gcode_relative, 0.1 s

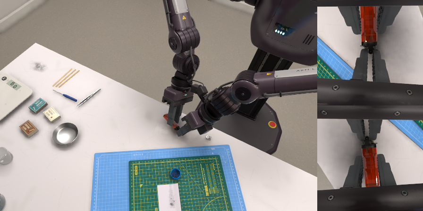R 482 -233 26, 54 14 -83, 82 -32 48, 22. L 503 -188 18, 29 -43 -86, -78 42 -47, 7. Camera 894 -86 765, -50 -25 -83, -49 87 3

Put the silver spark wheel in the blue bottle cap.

T1 G91 G1 X0.0 Y0.0 Z0.0 A0.0 B0.0 C0.0 S0.0
T2 G91 G1 X0.0 Y0.0 Z0.0 A0.0 B0.0 C0.0 S0.1
